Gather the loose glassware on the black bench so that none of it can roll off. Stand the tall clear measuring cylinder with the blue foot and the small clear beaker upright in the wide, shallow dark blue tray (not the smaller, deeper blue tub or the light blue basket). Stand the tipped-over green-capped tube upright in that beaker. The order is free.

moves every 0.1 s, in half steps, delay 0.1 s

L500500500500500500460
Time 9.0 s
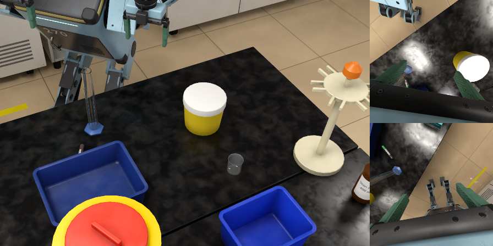C546 R387694529500600499404500528110e331673571 L483714538501600500596500473110e530675596

L498500500500502500460
L496500499502506499464
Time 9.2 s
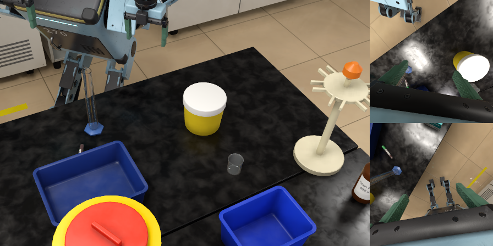C546 R387694529500600499404500527110e331673571 L483714538501600500596499473096e530675596

L493500496504514499500
L489500495507522498500
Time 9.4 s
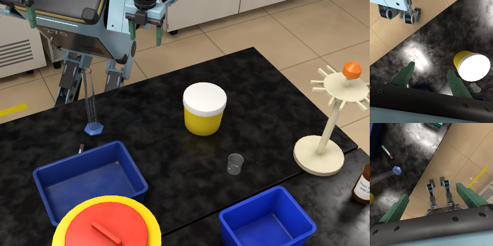C546 R387694529500600499404500528110e331673571 L482714538501600502595499469068e530675596

L485500494509528496500
L483498492509534496500
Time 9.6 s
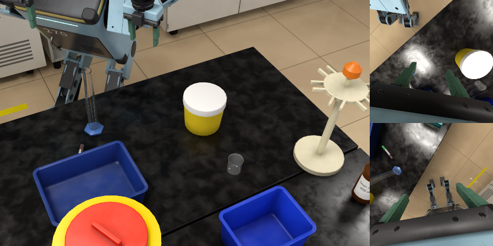C546 R387694529500600499404500528110e331673571 L481714537503600504592499460067e529675593

L482498491510536494500
L482500491510536494500
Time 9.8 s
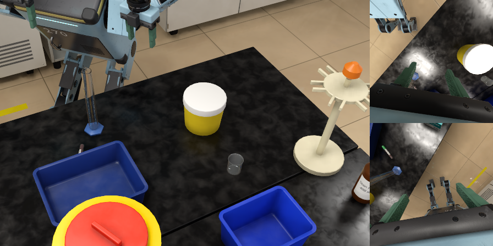C546 R387694529500600499404500528110e331673571 L479713536505600508585500448067e528673589

L482498491510536492500
L482498489508536492500
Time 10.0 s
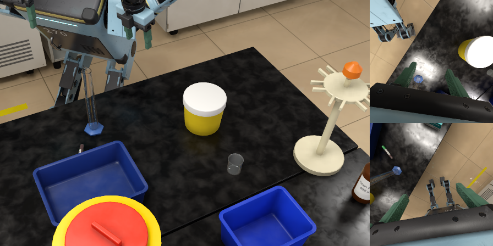C546 R387694529500600499404500528110e331673571 L477713535509599511577500437067e525671585

L482500489508536492500
L484498490508536492500
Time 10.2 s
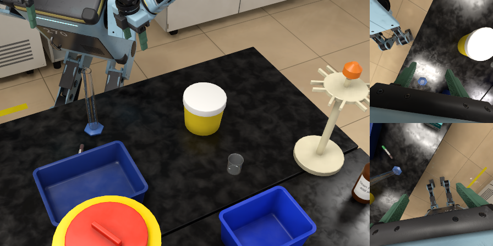C546 R387694529500600499404500528110e331673571 L475713534514598512568499426067e522669582

L484498490506536491500
L482498489504536491500
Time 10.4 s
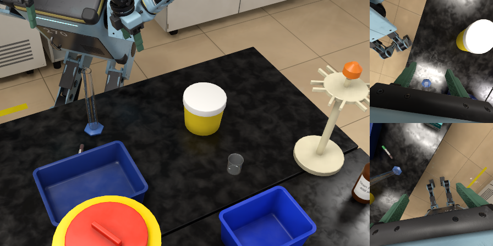C546 R387694528500600499404500528110e331673571 L473713533519597513557500418067e520668578

L482498489505536489500
L483498487505536489500
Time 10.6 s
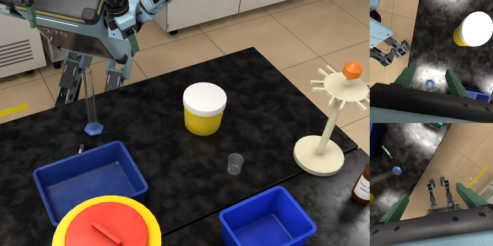C546 R387694529500600499404500528110e331673571 L471713532525596512545500411067e517666576

L483498487505536489500
L483498487503536488500
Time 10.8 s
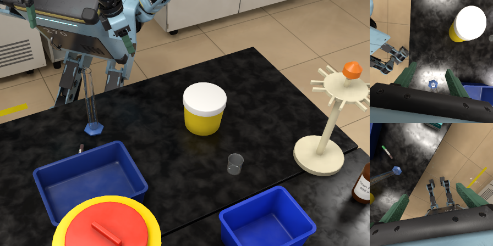C546 R387694529500600499404500528110e331673571 L469712530530595510532500405067e514665573

L483498485502536490500
L483498485502536490500
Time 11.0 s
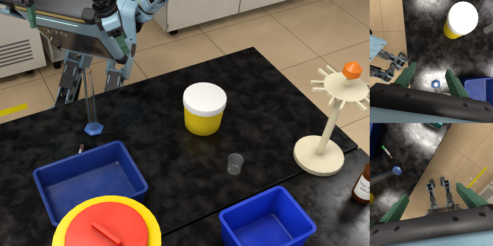C546 R387694529500600499404500528110e331673571 L467712529536593506518500402067e511664571

L483498485501536488500
L483498487499536487500
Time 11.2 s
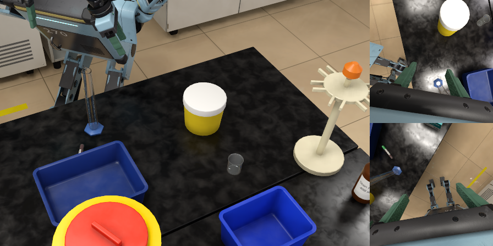C546 R387694528500600499404500528110e331673571 L465712527540592502504500400067e508663569

L483498487499536489500
L481498485497536489500
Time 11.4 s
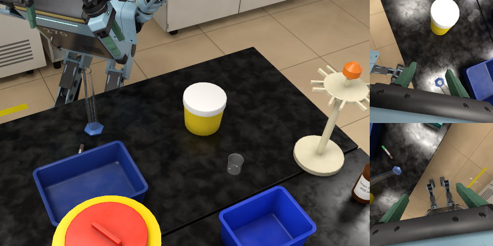C546 R387694529500600499404500528110e331673571 L463712526544590496490500401067e506662568

L482498483497536489500
L482498483497536489500
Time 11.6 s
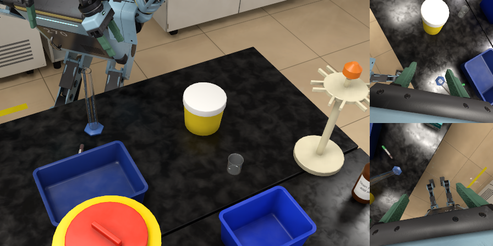C546 R387694529500600499404500528110e331673571 L461711524547587488476500403067e504661567

L481498485497536489500
L479496485495536488500
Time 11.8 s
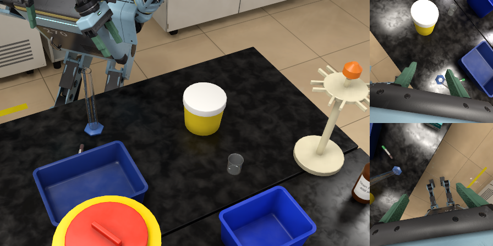C546 R387694528500600499404500528110e331673571 L459711522549585481463500407067e503661566

L478496482494536490500
L480498483494536490500
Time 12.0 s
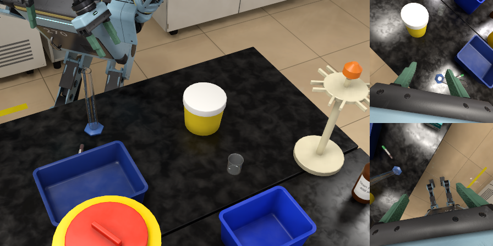C546 R387694529500600499404500528110e331673571 L456711520549583472450500413067e501660565

L479498485492536492500
L477496484492536492500
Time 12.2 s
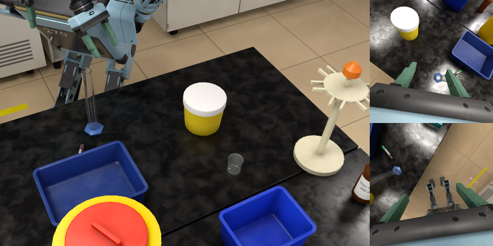C546 R387694528500600499404500528110e331673571 L454711518547580463438500421067e501660565

L477496484492536492500
L477498484492536492500
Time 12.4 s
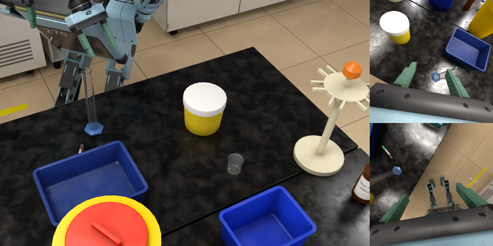C546 R387694529500600499404500528110e331673571 L452710517544577454428500431067e501660565

L475496484491536494500
L475496484489536495500e516512494
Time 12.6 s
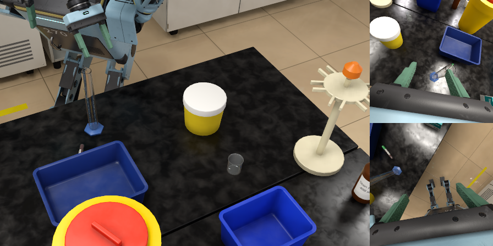C546 R387694529500600499404500528110e331673571 L449710515540574446419501441067e501660565

L475496484489538495500e522524479
L475498484489536495500e524526477
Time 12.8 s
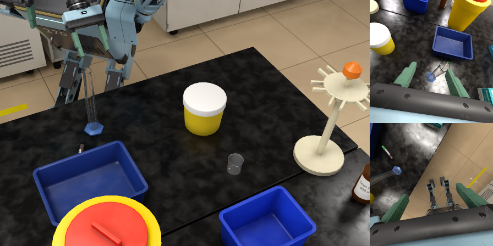C546 R387694529500600499404500528110e331673571 L446709513533571438411500454067e503661564

L477498484489532495500
L478496488490530498500
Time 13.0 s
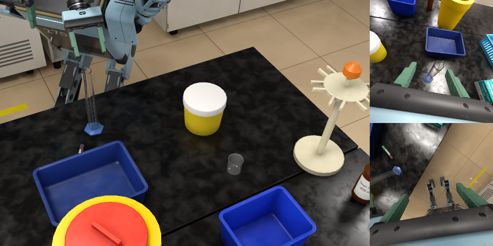C546 R387694528500600499404500528110e331673571 L443709511525568431406500466067e505664562

L483496492494524499500
L489498495496516499500
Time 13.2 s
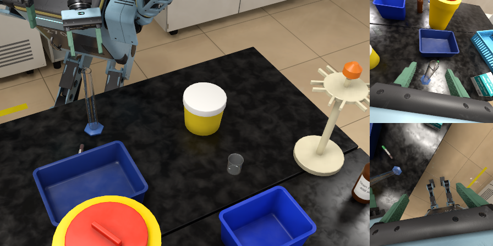C546 R387694529500600499404500528110e331673571 L441709510518566427403500476067e507666561

L495500497
L498500500498502500500
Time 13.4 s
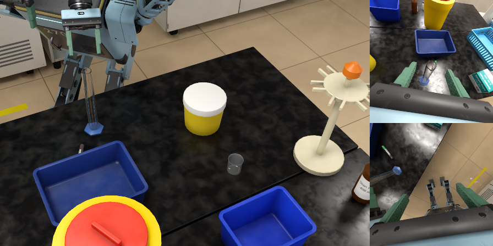C546 R387694529500600499404500528110e331673571 L440709510515565425402500481067e508667561

hold
L500500500
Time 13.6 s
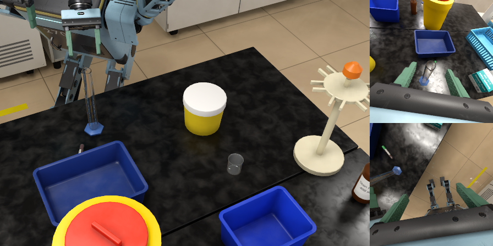C546 R387694529500600499404500528110e331673571 L440709510514564425402500482067e508667561

hold
L501504496
L502510492
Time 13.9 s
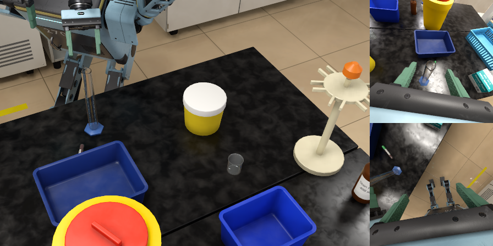C546 R387694529500600499404500528110e331673571 L440709510514564425402500481067e508667561

L503522486
L503536478
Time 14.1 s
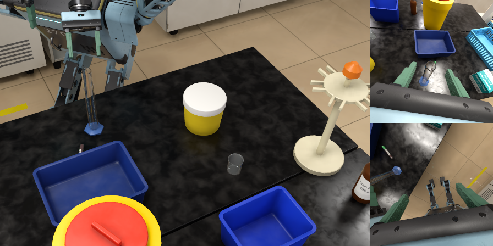C546 R387694529500600499404500528110e331673571 L440710508514564424402500481067e509667561

L505542472
L505544470
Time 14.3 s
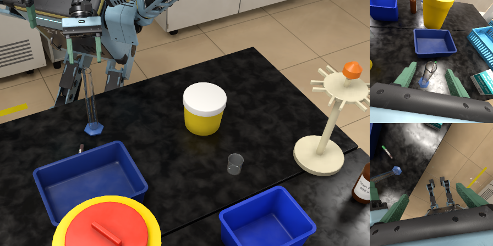C546 R387694529500600499404500528110e331673571 L441715506514564425402500481067e508668559

L505544470
L507544471e503522472
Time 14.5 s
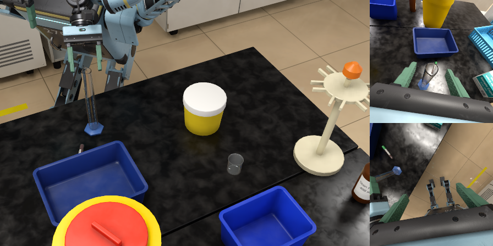C546 R387694529500600499404500528110e331673571 L441719502514564425402500481067e508670556

L506536477
L504524484
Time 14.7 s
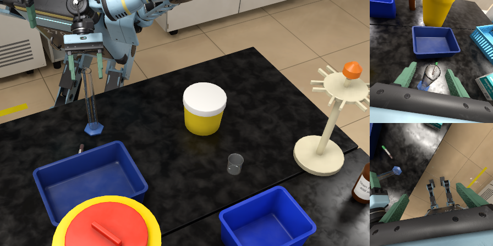C546 R387694529500600499404500528110e331673571 L442724499514564425402500481067e509672553

L500512492
hold
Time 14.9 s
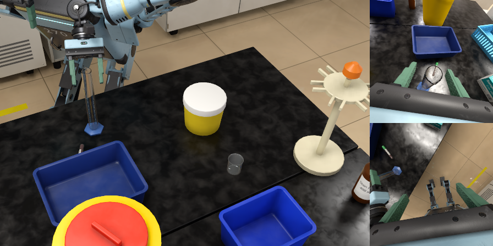C546 R387694528500600499404500528110e331673571 L442726498514564425402500481067e509673552

hold
L500498500500500500460
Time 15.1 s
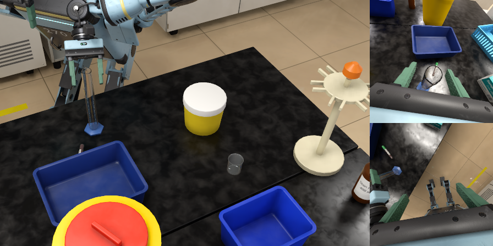C546 R387694529500600499404500528110e331673571 L442727498514564425402500482067e508673551

L500500500500500500460
L500500500500500500460
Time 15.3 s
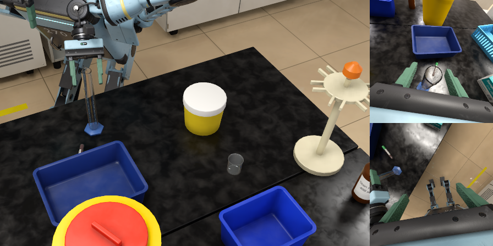C546 R387694528500600499404500528110e331673571 L442726498514564425402500481057e508673551

L500500500500500500474
hold
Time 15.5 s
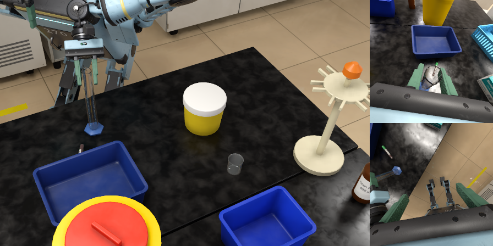C546 R387694529500600499404500528110e331673571 L442726498514564425402500482029e508673551

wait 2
L500494500500502500494
L500488500
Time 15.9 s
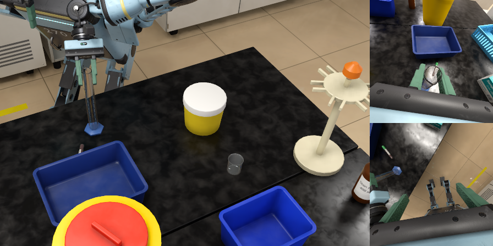C546 R387694529500600499404500528110e331673571 L442726498514564425402500481029e508673551

L499474498500506502500
L498458491500510502500
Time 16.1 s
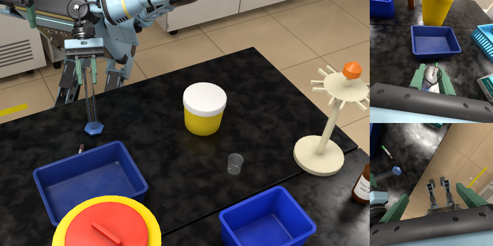C546 R387694528500600499404500528110e331673571 L442725498514564425402500482029e509673552

L498446477500512500500
L498438458500512500500
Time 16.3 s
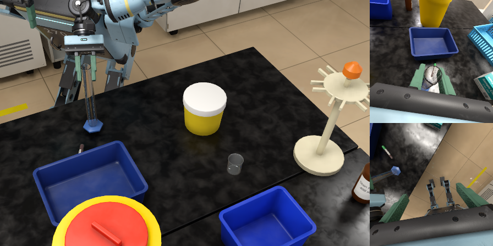C546 R387694529500600499404500528110e331673571 L442721497510564424401499486029e511674554

L498436442500514500500
L497434429498516500500e501510488
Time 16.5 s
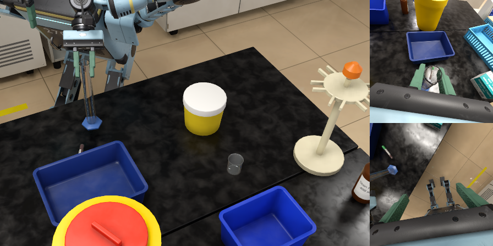C546 R387694529500600499404500528110e331673571 L441714492507565424400500491029e512674555

L497440421498516501500
L498450417498514501500
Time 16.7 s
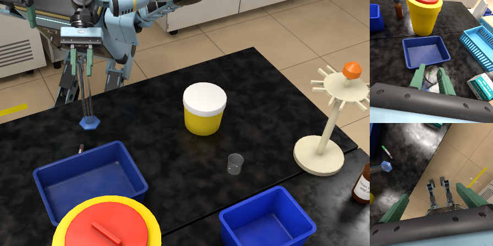C546 R387694529500600499404500528110e331673571 L441707485502565424400500497029e512675553

L497464411498514500500
L496478406498514500500
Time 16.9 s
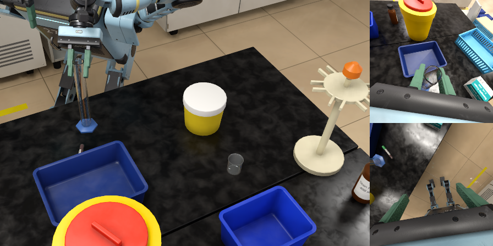C546 R387694528500600499404500528110e331673571 L440701475498565424400499502029e511675551

L495492402500514500500
L496500398500516500500
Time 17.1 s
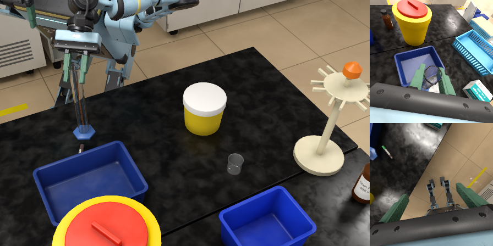C546 R387694529500600499404500528110e331673571 L440699465494565424400500508029e508676548

L496504398498516500500
L496504398498514500500
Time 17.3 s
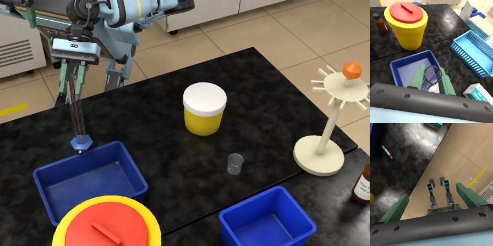C546 R387694528500600499404500528110e331673571 L439699454489565425401500514029e504678543

L496508406498514500500
L494514414498516501500
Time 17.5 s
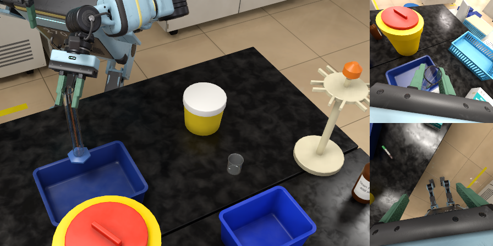C546 R387694529500600499404500528110e331673571 L439699442485565425402500519029e499680538

L496526431498516501500
L497542452500514500500
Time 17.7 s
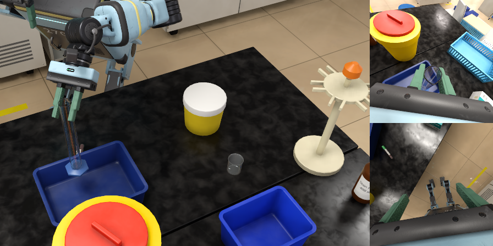C546 R387694528500600499404500528110e331673571 L438700433480564426403500525029e495683533

L494554474500514500500
L494564492500514500500
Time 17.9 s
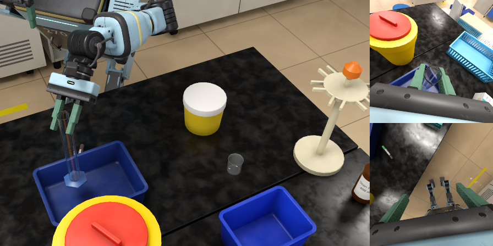C546 R387694528500600499404500528110e331673571 L438705427476564427405499530029e493687530

L498566501500514500500
L500560502500514500500
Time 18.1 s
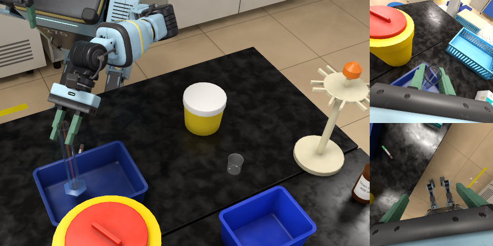C546 R387694528500600499404500528110e331673571 L438712426472564428407500536029e495691528

L498544501500510500500
L498528501500506500500
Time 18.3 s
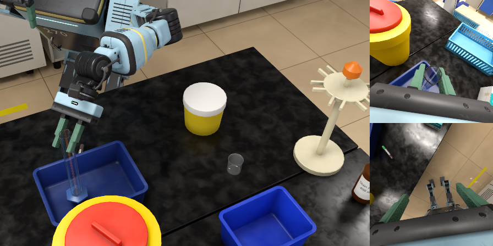C546 R387694528500600499404500528110e331673571 L438719426469564430409500541029e498694528

L500512502
L500504502
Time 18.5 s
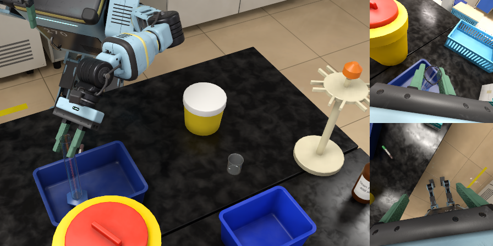C546 R387694528500600499404500528110e331673571 L437722426467564431410500543029e499695528

hold
hold
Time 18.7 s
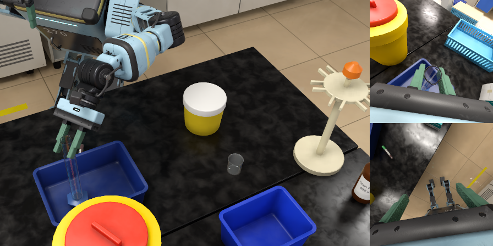C546 R387694529500600499404500528110e331673571 L437723426467564431410500543029e499696528

L500500500
L500502500
L500508500
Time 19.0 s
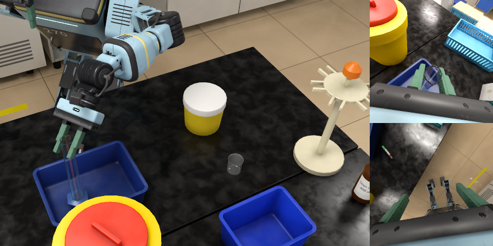C546 R387694528500600499404500528110e331673571 L437723426467564431410500543029e499696528

L500510500
L500510500
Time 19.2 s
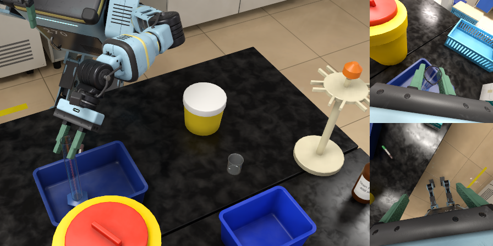C546 R387694529500600499404500528110e331673571 L437723426467564431410500543029e499696528

L500510502
L501512502
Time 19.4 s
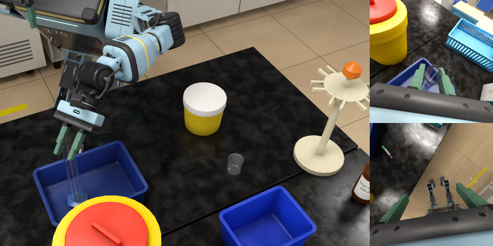C546 R387694528500600499404500528110e331673571 L437725426467564431410499543029e499696528

L502512500
L500500500
